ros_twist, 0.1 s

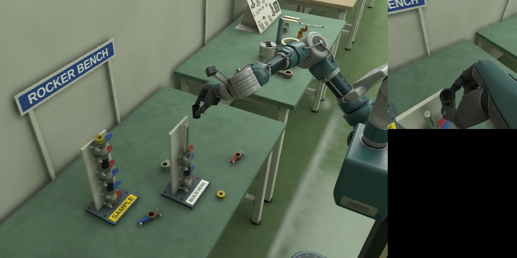R 588 108 1110, 45 35 -82, 60 -80 -1, 12, tips 15 29 124, 15 65 125, 7 45 63, -10 43 55, -22 42 51. Base. Camera 102 978 1825, 39 -68 -63, -87 -50 0

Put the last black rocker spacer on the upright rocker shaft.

twist: {linear: {x: 0.036, y: 0.106, z: 0.028}, angular: {x: 0.01, y: 0.02, z: -0.06}}
gripper: {position: 0.000}
thumb: {thumb_x: 0.000, thumb_y: 0.000, thumb_z: 0.000}
index: {index_x: 0.000, index_y: 0.000, index_z: 0.000}
middle: {middle_x: 0.000, middle_y: 0.000, middle_z: 0.000}
ring: {ring_x: 0.000, ring_y: 0.000, ring_z: 0.000}
little: {little_x: 0.000, little_y: 0.000, little_z: 0.000}
cmd_vel: {linear: {x: 0.000, y: 0.000}, angular: {z: 0.00}}
